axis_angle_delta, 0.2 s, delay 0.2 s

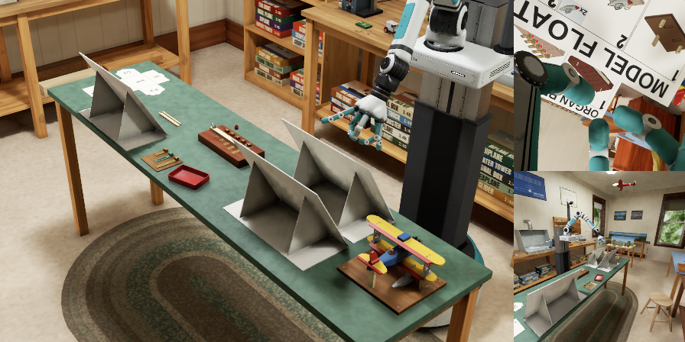R 714 119 312, 57 -9 -82, 44 87 22, 24, tips 0 -20 132, 112 -36 129, 12 16 132, -12 16 133, -109 -35 133. Base. Camera 2290 1242 1395, -60 -59 -53, -70 71 0

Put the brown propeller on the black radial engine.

position: 0.2 -0.1 -0.1; rotation: 0.66 0.75 -0.05 0.3; gripper: 2.4; thumb: 0.0 0.0 0.0; index: 0.0 0.0 0.0; middle: 0.0 0.0 0.0; ring: 0.0 0.1 0.0; little: -0.4 -0.1 -0.4
base: 1.0 -8.6 0.2
